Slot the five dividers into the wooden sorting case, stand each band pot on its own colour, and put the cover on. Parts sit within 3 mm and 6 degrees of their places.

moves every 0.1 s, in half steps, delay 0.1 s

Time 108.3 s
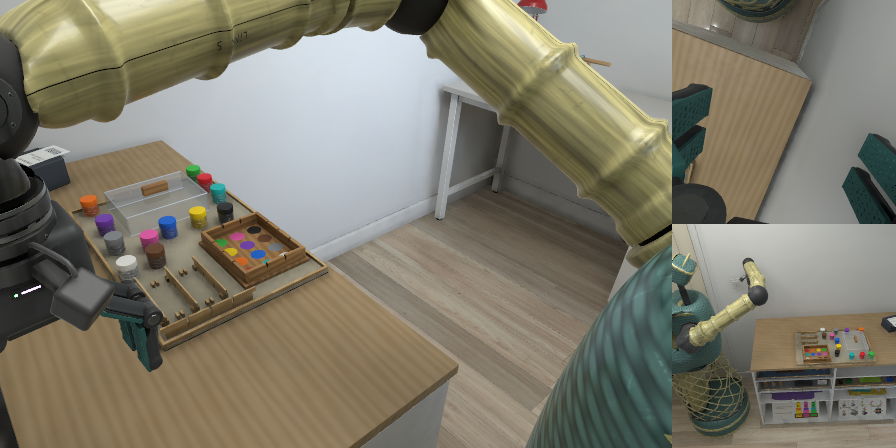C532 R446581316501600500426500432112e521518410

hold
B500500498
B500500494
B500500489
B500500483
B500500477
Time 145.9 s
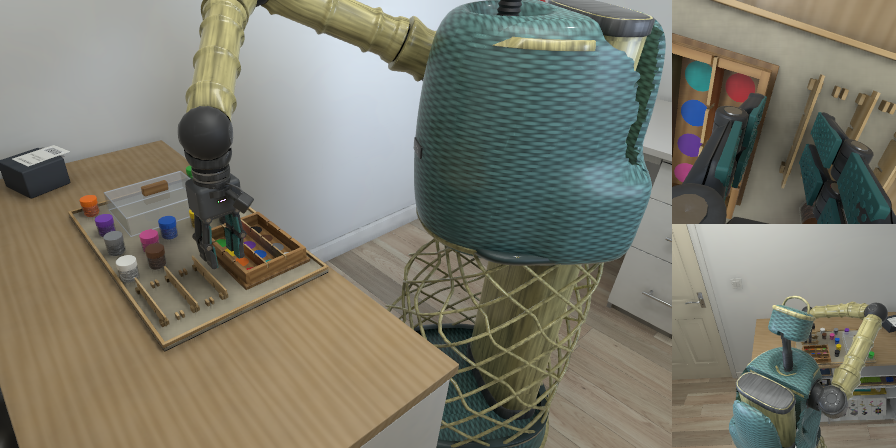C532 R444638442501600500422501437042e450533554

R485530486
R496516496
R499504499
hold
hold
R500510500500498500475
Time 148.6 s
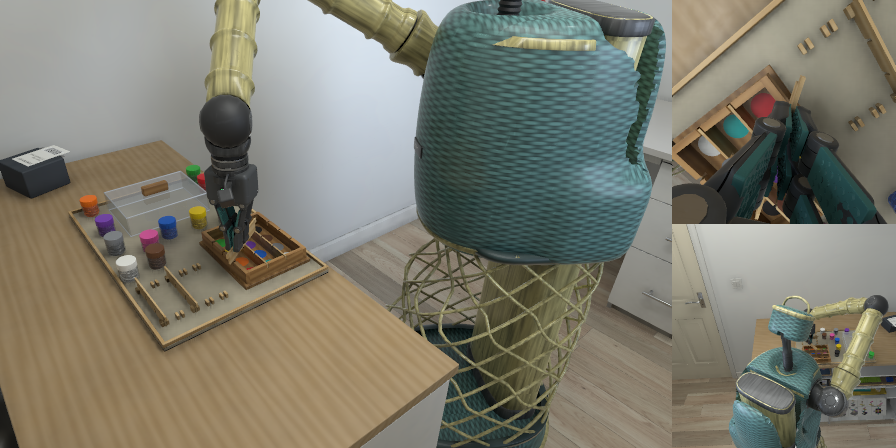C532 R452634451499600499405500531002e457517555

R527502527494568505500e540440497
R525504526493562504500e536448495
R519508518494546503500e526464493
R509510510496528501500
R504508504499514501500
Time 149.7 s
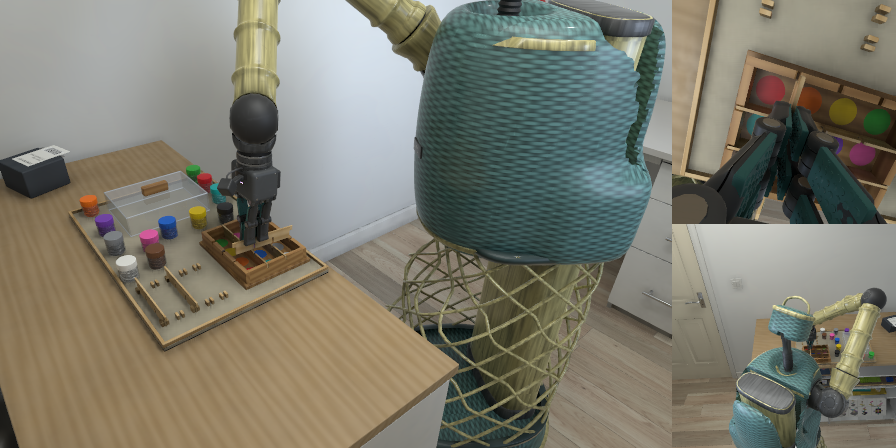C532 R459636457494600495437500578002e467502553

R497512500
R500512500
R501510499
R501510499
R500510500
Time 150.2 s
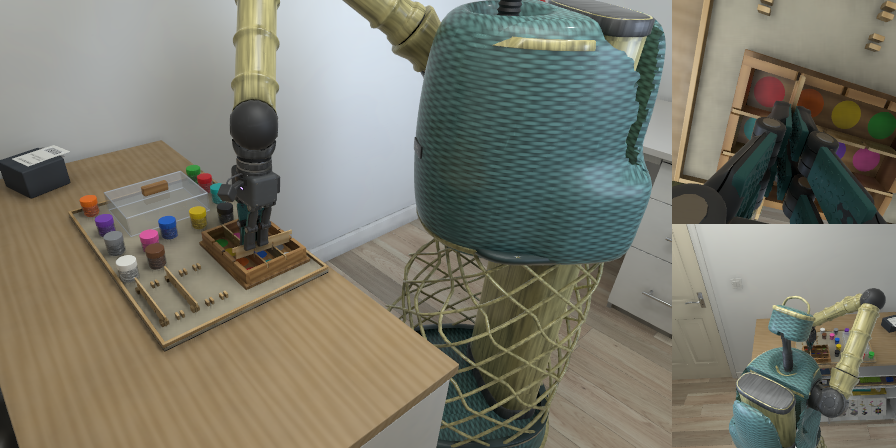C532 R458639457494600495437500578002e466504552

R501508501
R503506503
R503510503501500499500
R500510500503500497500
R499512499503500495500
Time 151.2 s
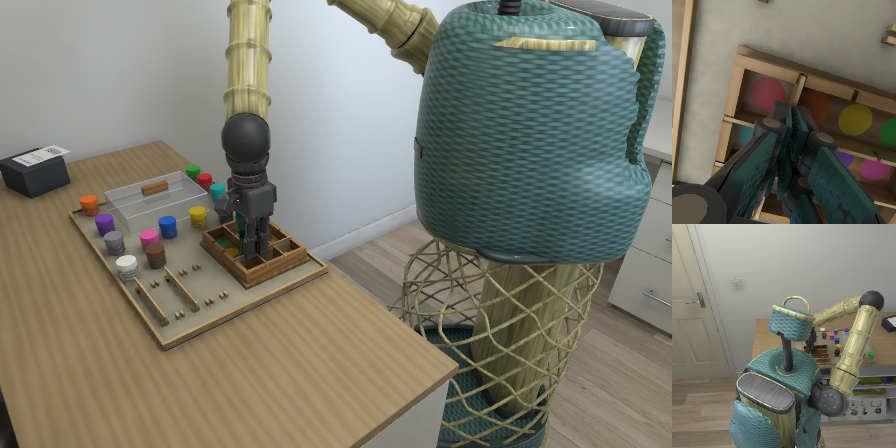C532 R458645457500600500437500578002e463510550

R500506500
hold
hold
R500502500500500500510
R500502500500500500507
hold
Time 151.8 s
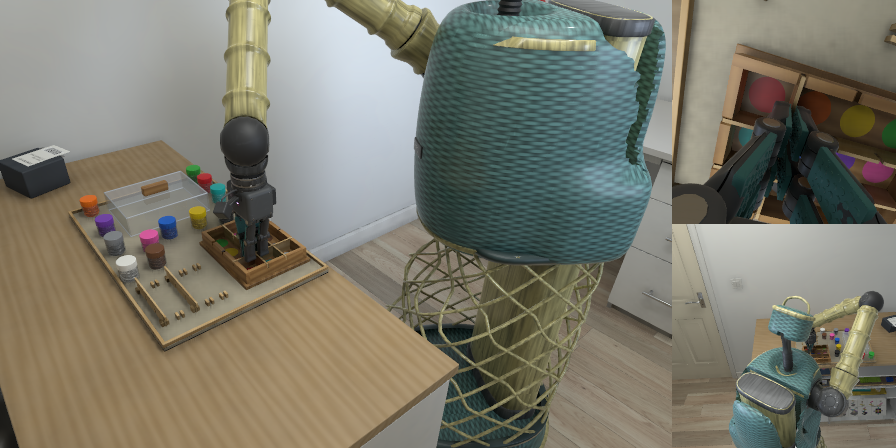C532 R458646457500600500437500578003e462511549

hold
R501494499
R501482499
R497468497499496501500
R487458488499484501500
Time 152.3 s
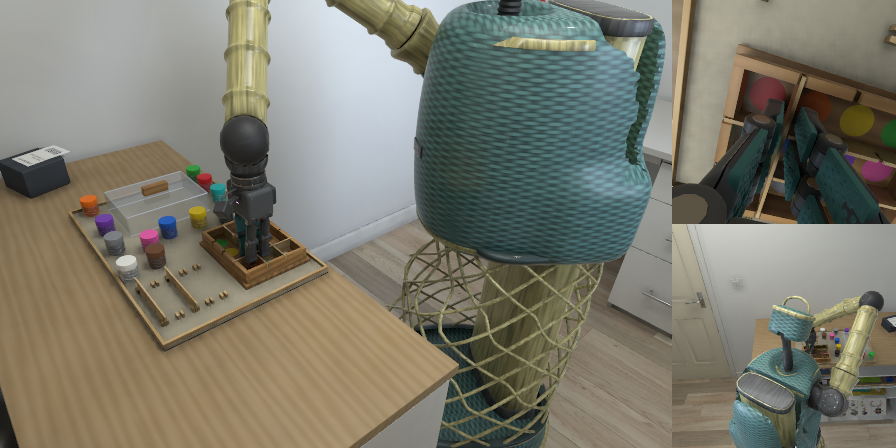C532 R458644457500600500437500578013e462510550

R472458474500468500529
R453476456501448499500
R439494444501432499500
R435502440500426500500
R437502441499426501500e470562473
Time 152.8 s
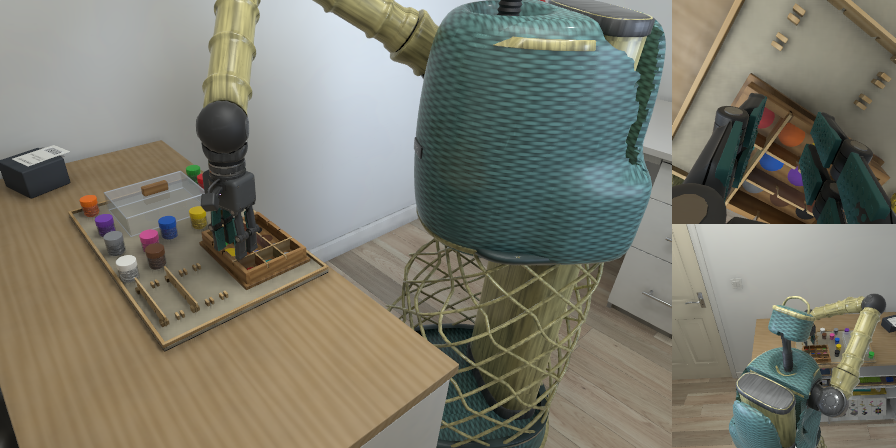C532 R449637448500600500413500550042e458517551

R437502441499426501500
R437506441501426501500
R435510440501426501500
R437514441499426501500
R441520443499428501500
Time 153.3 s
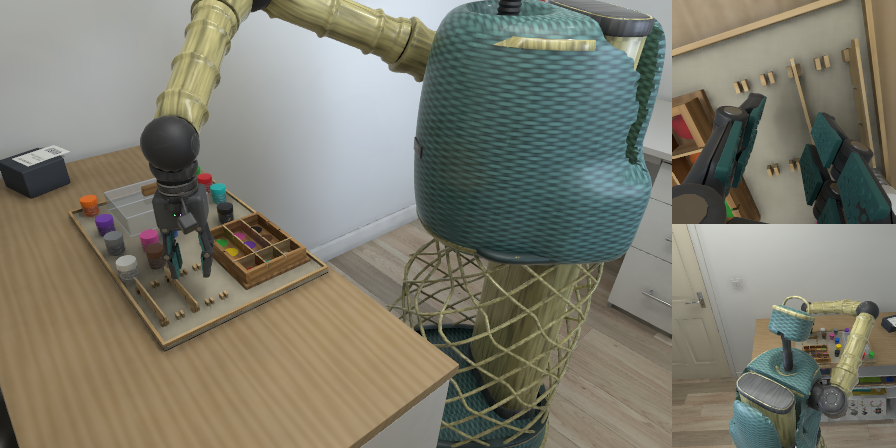C532 R432638433501600501402501483042e451535542

R445526450500438503500
R461524462500454503500
R477518477499472501500
R491508490499488501500
hold
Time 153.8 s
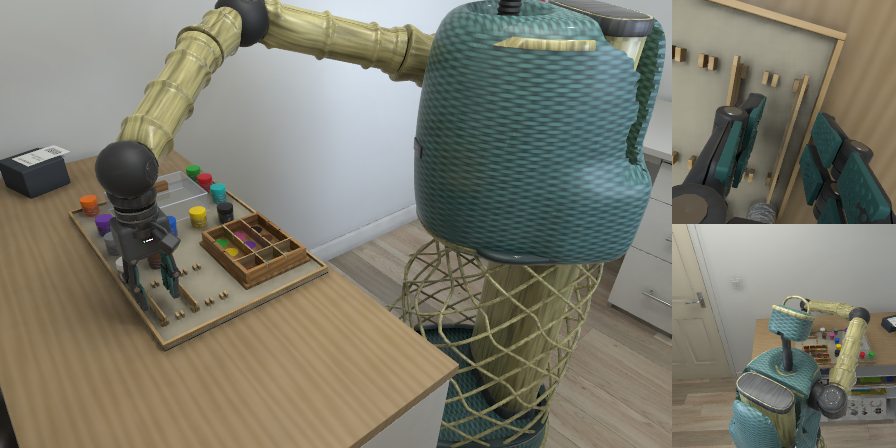C532 R420643421501600500422501438042e448550532

hold
hold
hold
R499508499500500500475
R499518499
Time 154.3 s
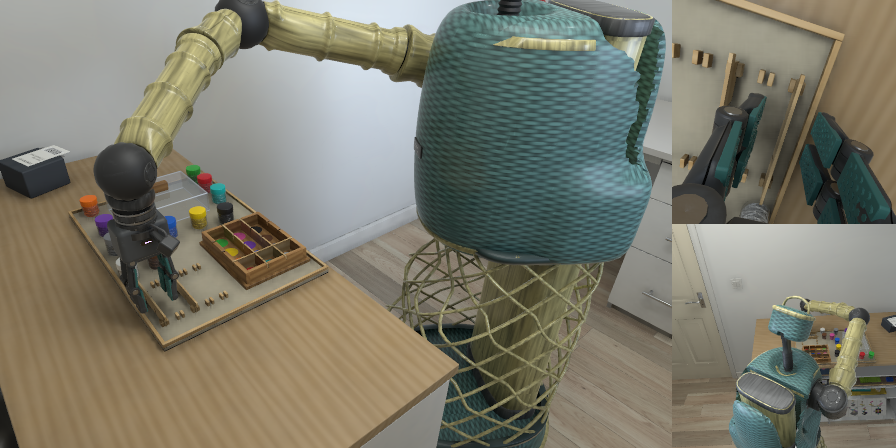C532 R419644421500600500422500437042e448550532

R499520499
R499514499
R500510500
R500506500499500501483
hold
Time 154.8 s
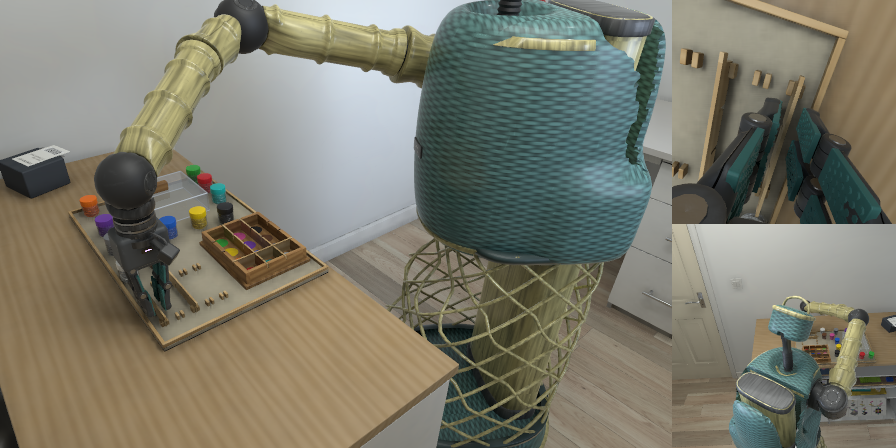C532 R419647421500600500422500437017e448552531

hold
hold
R501498501
R501488501
R504472504500504500500
R516454521501520499500
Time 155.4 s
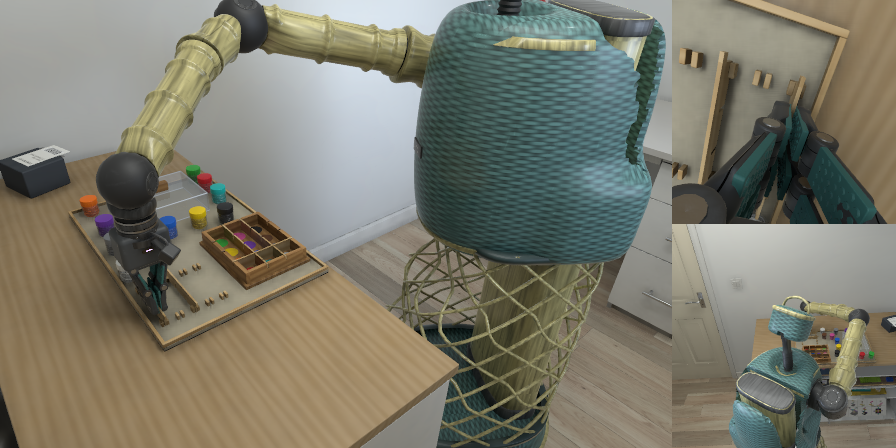C532 R419647421500600499422500437002e448552532

R532444541501542499500e509434540
R543450558500558500500
R550466568500566500500
R553482571500570497500
R553488571500572497500
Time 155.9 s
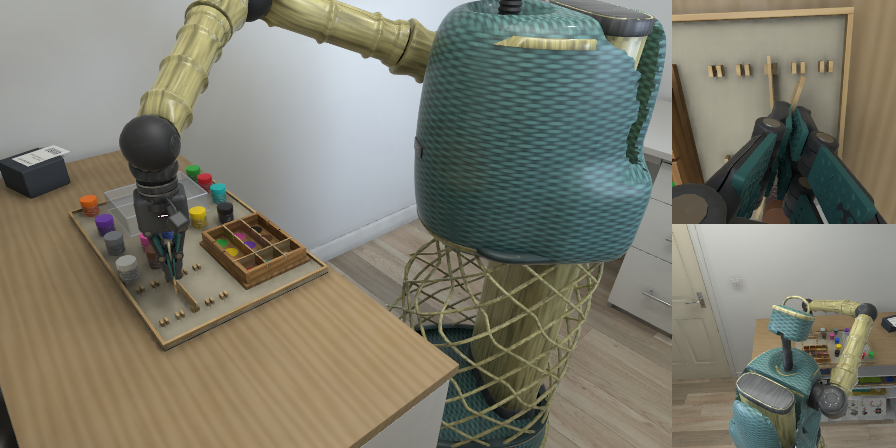C532 R427636432499600500404499472002e450536543

R553494571501572499500
R553496571500572500500e527434545
R553500571497572500500e533432543
R551500569494572503500e536432543
R550504568494568503500e536436537
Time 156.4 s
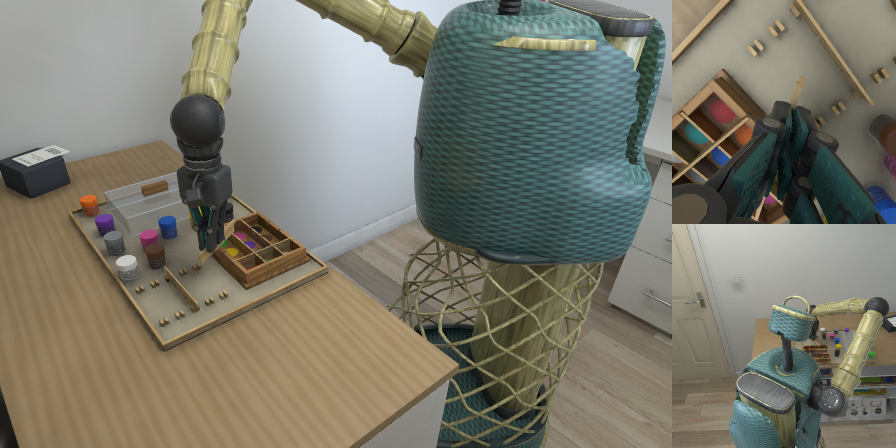C532 R441634451499600499407499537002e456519557

R545506562494562503500
R534508544494546503500
R521508527497530503500
R509506513499514501500
hold
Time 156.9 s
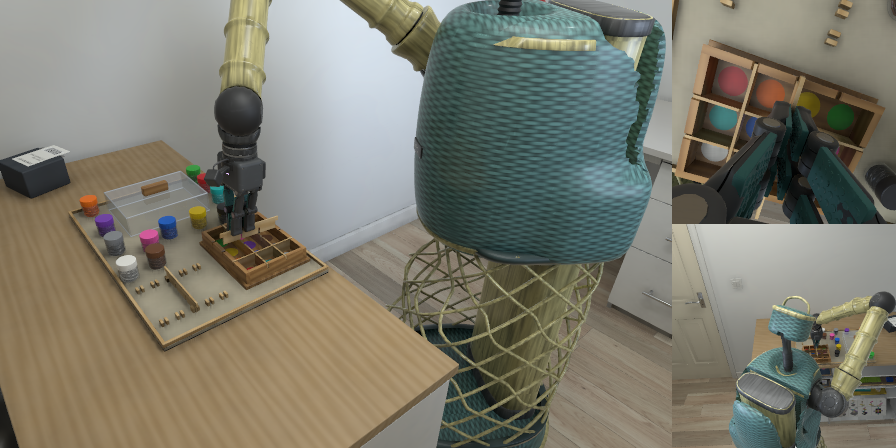C532 R451636465494600495436500577002e465505563

hold
hold
R501502499
R500506500
R500510500
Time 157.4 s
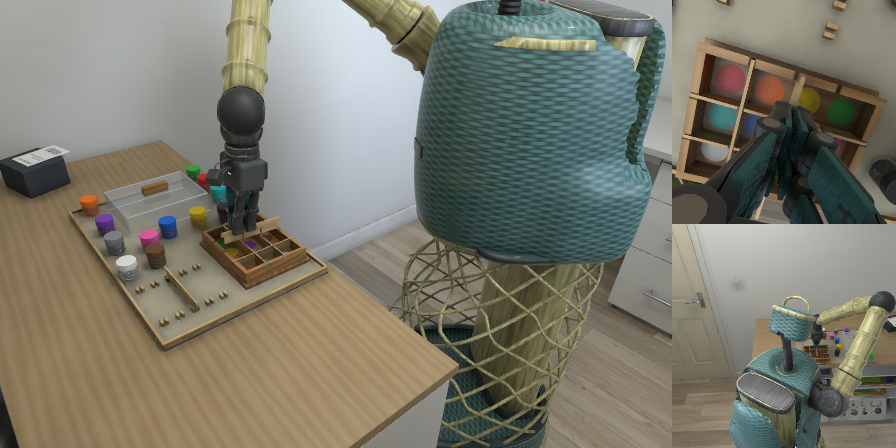C532 R452636466494600495437500578002e465505563

R499512499
R500512500
R501512499
R501512499
R500512500500500500500
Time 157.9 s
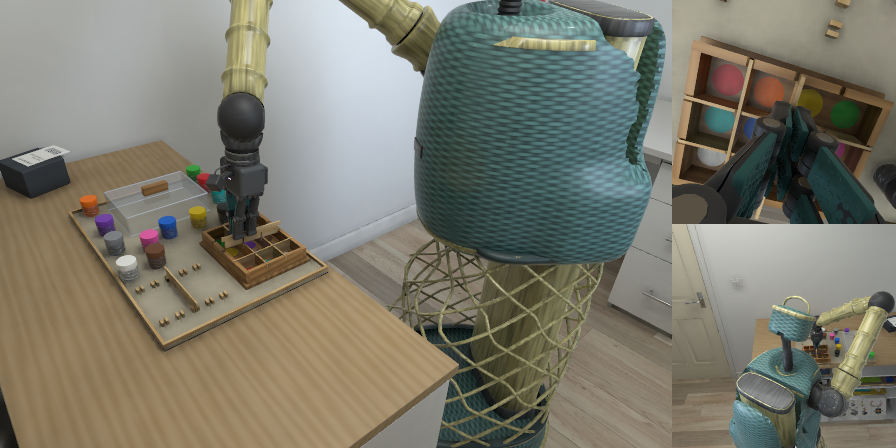C532 R452639465494600495437500578002e464506562

R503508503
R503506503
R503508500503500497500
R501512499504500496500
R499512499503500495500
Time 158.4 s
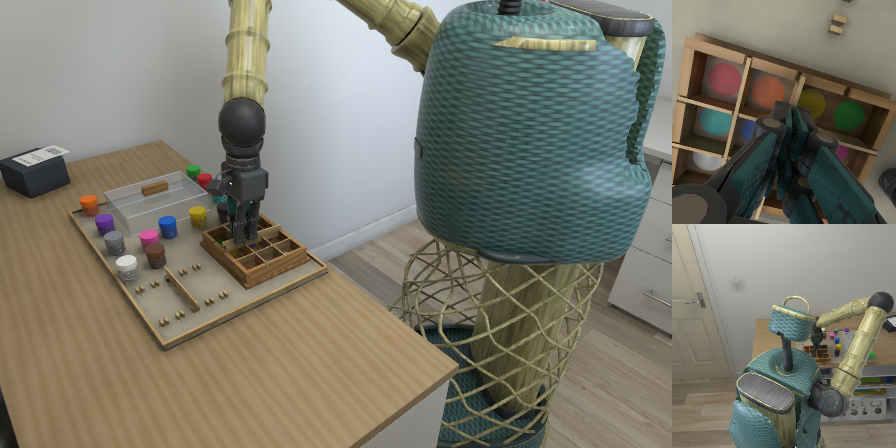C532 R452642466494600496437500578002e463508561

R497510497503500495500
R497510497505500493500
R497510497506500495500
R499510499
R500508500
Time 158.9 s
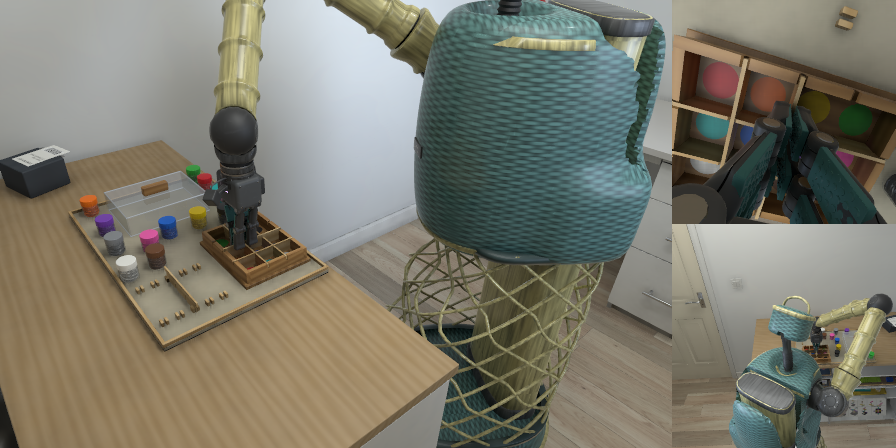C532 R451645465500600500437500578002e460512559

hold
R500502500
hold
hold
R500502500500500500510
R500502500500500500507
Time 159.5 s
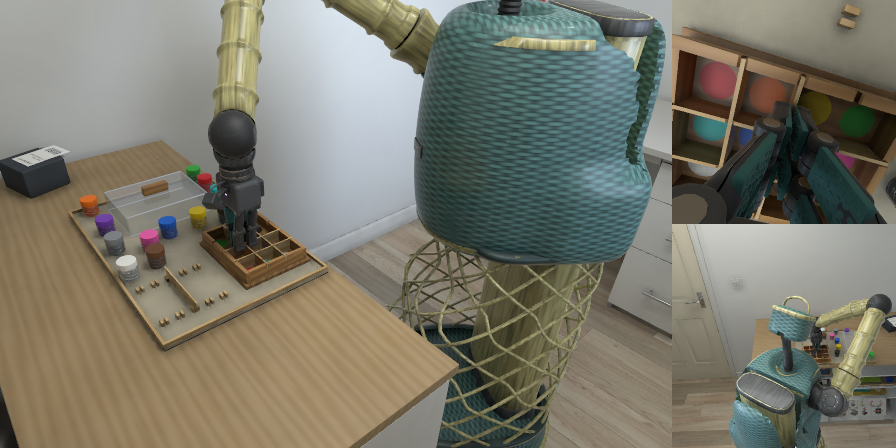C532 R451646465500600501437500578002e460513559

hold
hold
R500494500
R500482500499500501500
R497468494499494501500
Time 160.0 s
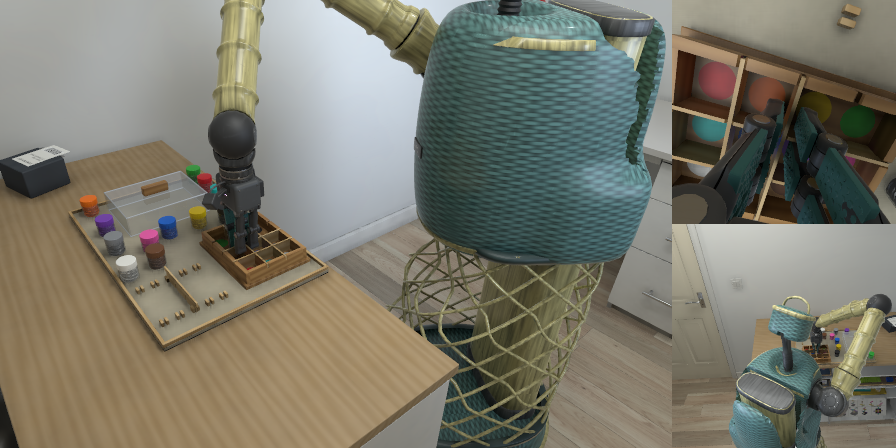C532 R451646465500600501437500578013e460513559

R490456482500478500500
R481456466500460500529
R471472453500442500500
R468488446500430500500
R465496443500426500500
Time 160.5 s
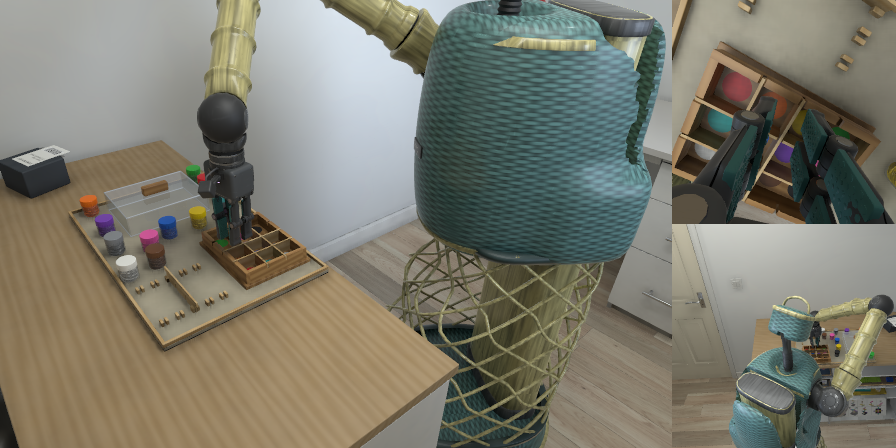C532 R447636459500600500418500557037e458515561

R466498441500426500500
R466500441501426501500
R465504443501426501500
R466508441500426500500
R466512444499426501500
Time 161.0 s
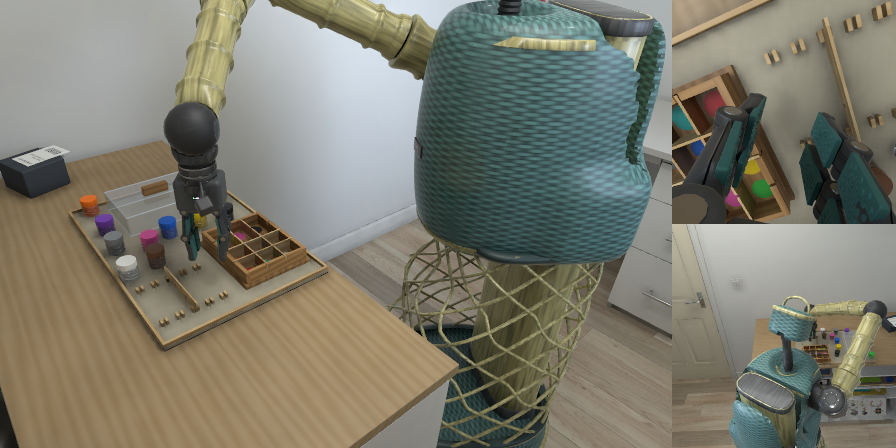C532 R438636443500600501400500492042e451529553

R468520446499430501500
R471526453499440501500e490546458
R482530468500460500500
R492526485499480501500
R499514496
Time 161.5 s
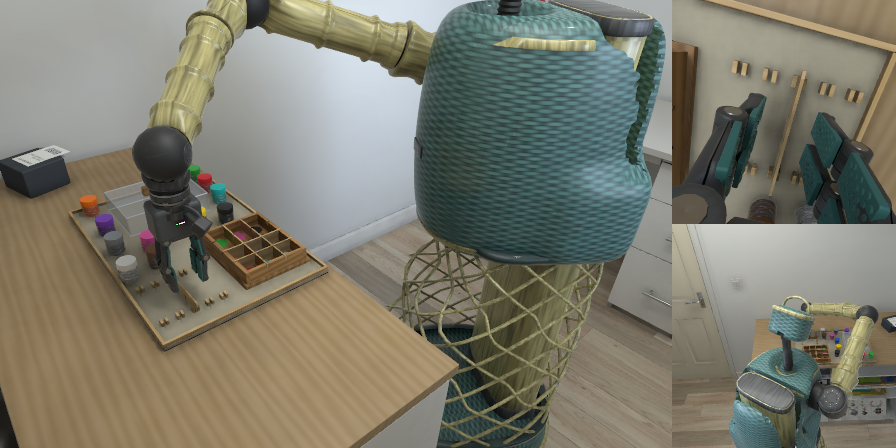C532 R430642431501600500421501439042e448543542

hold
R500500500
hold
R500504500500500500475
R500512500
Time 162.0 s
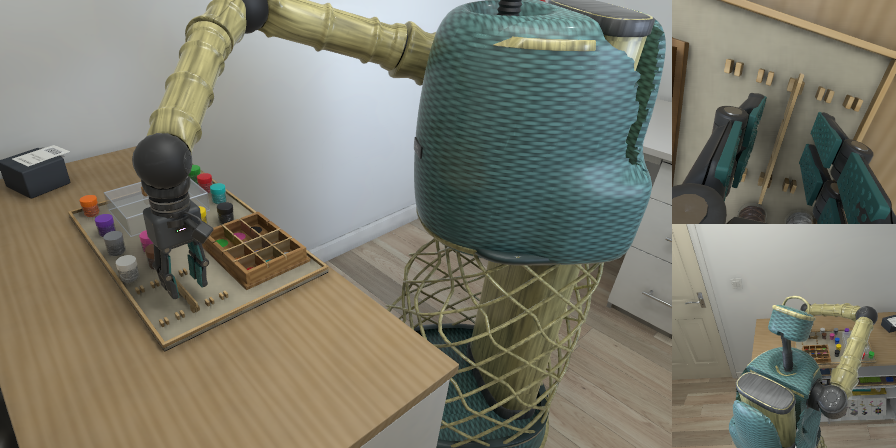C532 R430643430500600500422500437042e448544542

R499518499
R499518499
R500514500
R500508500
R500504500500500500483
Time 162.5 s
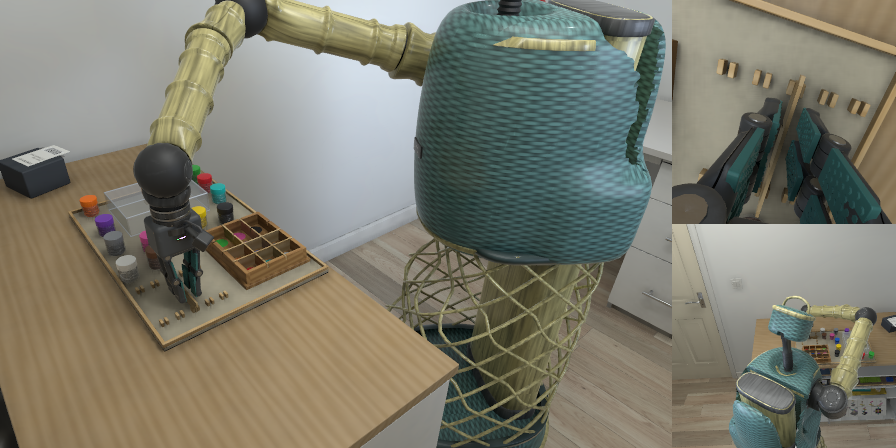C532 R430648430500600500422500437017e447546541

hold
hold
hold
R501496499
R501484499
